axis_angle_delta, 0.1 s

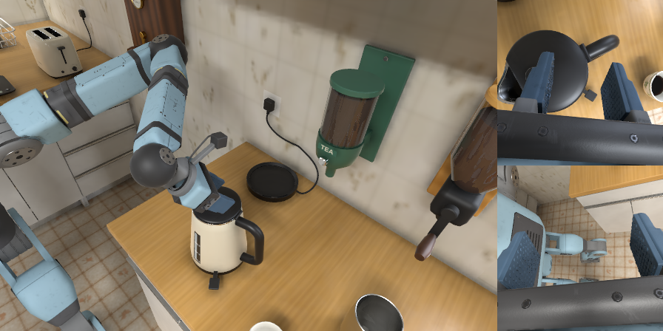R 459 -22 476, -27 84 -48, 95 15 -27, 94. L 482 544 274, 23 64 -73, 92 -38 -4, 50. Camera 818 259 752, -50 55 -67, 72 69 4

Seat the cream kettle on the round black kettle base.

right position: 0.1 -0.1 0.0
left position: 3.7 -2.1 -1.1; rotation: 0.55 0.06 0.84 8.4
